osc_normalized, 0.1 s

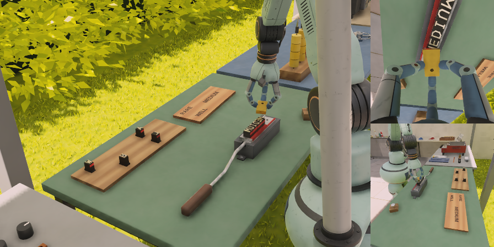R 298 -286 127, 6 -2 -100, 98 -20 7, 31, tips 0 -25 146, 21 11 146, -18 10 145. Base. Camera -230 879 745, 52 -71 -48, -82 -56 -5

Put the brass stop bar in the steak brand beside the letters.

[-0.016, -0.060, -0.048, 0.036, 0.031, -0.150, 0.78, 0.000, 0.000, 0.000, 0.000, 0.000, 0.000, 0.000, 0.000, 0.000, 0.000, 0.000, 0.000]
